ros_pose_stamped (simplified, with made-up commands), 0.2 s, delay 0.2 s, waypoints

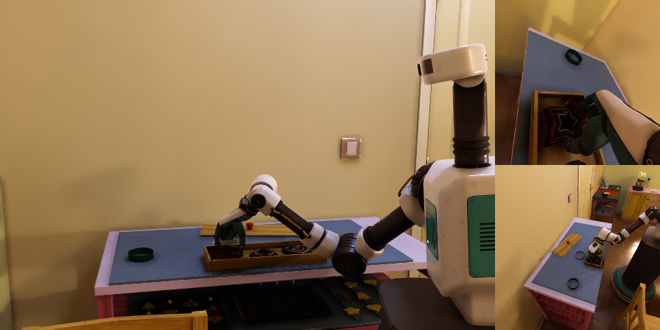R 578 -417 48, 1 1 -100, 96 -30 0, 38, tips 16 10 125, 15 83 126, 6 44 66, -10 41 59, -22 40 53. Base. Camera 345 959 532, 13 -98 -16, -99 -13 0
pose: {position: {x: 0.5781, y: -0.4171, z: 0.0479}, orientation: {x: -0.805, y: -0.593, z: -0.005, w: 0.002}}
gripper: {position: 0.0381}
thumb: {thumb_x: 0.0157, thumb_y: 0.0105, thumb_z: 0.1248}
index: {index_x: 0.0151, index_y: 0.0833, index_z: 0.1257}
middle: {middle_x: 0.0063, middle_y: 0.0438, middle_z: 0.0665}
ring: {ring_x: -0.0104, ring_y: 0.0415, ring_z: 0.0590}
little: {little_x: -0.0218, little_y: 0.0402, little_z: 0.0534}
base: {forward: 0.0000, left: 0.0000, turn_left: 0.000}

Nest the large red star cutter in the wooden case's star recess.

pose: {position: {x: 0.5781, y: -0.4169, z: 0.0367}, orientation: {x: -0.805, y: -0.593, z: -0.005, w: 0.002}}
gripper: {position: 0.0237}
thumb: {thumb_x: 0.0157, thumb_y: 0.0156, thumb_z: 0.1248}
index: {index_x: 0.0157, index_y: 0.0782, index_z: 0.1255}
middle: {middle_x: 0.0063, middle_y: 0.0438, middle_z: 0.0670}
ring: {ring_x: -0.0105, ring_y: 0.0416, ring_z: 0.0589}
little: {little_x: -0.0212, little_y: 0.0402, little_z: 0.0542}
base: {forward: 0.0002, left: 0.0000, turn_left: 0.001}
